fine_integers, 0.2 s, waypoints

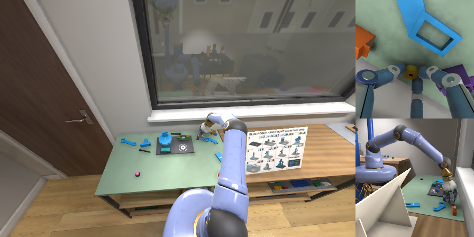R 703 -132 828, 27 6 -96, -18 98 1, 18, tips 0 -24 148, 11 8 148, -8 10 146. Base. Camera 25 144 1622, 74 -6 -67, -8 -100 0
70323,-13245,82767,-2510,28515,506,1758,0,-2426,14786,1064,829,14790,-822,957,14649,0,0,0

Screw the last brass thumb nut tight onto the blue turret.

67444,-14224,84979,-2493,28506,573,223,0,-1307,14427,967,514,14649,-503,65,14333,-5,4,0
